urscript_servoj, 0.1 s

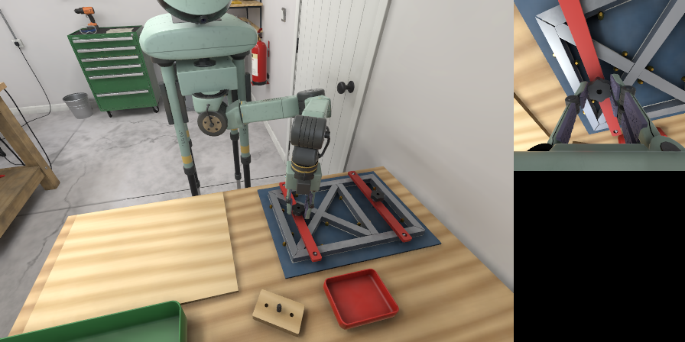R joints -73 99 75 105 77 102 168, 668 160 912, 0 0 -100, 38 92 0, 35. Torso joints 590. Base. Camera 1090 -77 1428, -75 21 -63, 28 96 -2
servoj([-1.2792, 1.7269, 1.3018, 1.8354, 1.3459, 1.7873, 2.9311])
rq_move(180)
set_torso([0.590])
set_base([0.000, 0.000, 0.0000])

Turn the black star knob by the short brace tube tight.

servoj([-1.2788, 1.7279, 1.3008, 1.8341, 1.3447, 1.7884, 2.9318])
rq_move(148)
set_base([0.000, 0.000, 0.0001])
